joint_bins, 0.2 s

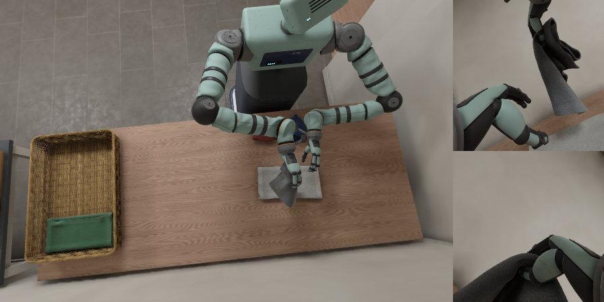R joints 110 47 -95 112 42 -96 139, 612 -39 292, 74 3 -67, 67 3 75, 5, tips 13 32 103, 17 49 105, 4 50 104. L joints 69 50 -86 124 4 -98 152, 531 73 128, 71 -31 -63, -69 -15 -71, 59, tips 12 -4 104, 18 -75 105, 3 -75 105. Torso joints 215. Base. Camera 648 -275 1186, -20 1 -98, 9 100 -1

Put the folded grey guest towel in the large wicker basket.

128 122 130 122 137 118 131 0 128 128 128 128 128 128 128 128 128 109 121 150 128 122 119 130 181 128 128 128 128 128 128 128 128 128 127 128 128 128
